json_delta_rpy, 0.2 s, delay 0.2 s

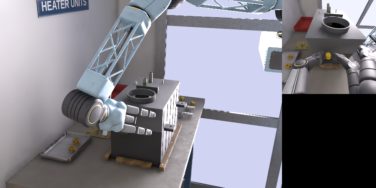R 613 342 203, -8 -87 -49, -100 8 3, 14, tips 0 -22 174, 30 98 176, 0 16 177, -30 94 177. Base. Camera 276 1221 651, 28 -89 -35, -95 -30 2

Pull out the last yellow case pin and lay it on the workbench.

{"arm": {"position": {"x": 9.5, "y": -13.2, "z": 41.7}, "rotation": {"roll": 3.3, "pitch": -0.5, "yaw": -7.4}, "grip": 0.00, "thumb": {"thumb_x": 0.0, "thumb_y": -1.4, "thumb_z": 0.9}, "middle": {"middle_x": 0.0, "middle_y": 1.8, "middle_z": 1.0}, "ring": {"ring_x": 0.0, "ring_y": -1.3, "ring_z": 0.0}}}
